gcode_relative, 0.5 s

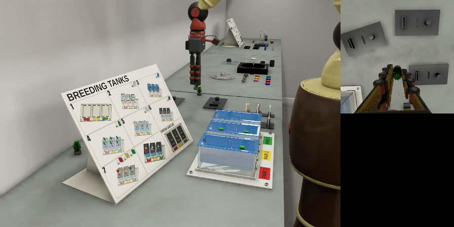R 601 -39 149, 0 -1 -100, 0 -100 1, 19. Base. Camera 299 1265 479, 29 -89 -34, -95 -31 -1

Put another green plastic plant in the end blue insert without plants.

G91 G1 X-77.9 Y114.1 Z29.4 A-0.1 B0.0 C0.0 S9.7
